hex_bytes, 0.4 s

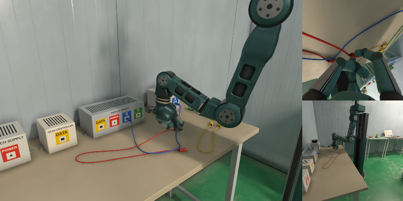R 110 441 863, 45 86 26, 77 -52 38, 21, tips 0 29 105, 13 7 150, -11 6 149. Base. Camera 1324, 0 33 94, 100 0 0

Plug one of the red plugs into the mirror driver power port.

950798595840C4D493F63800800800800800800800800800800800800
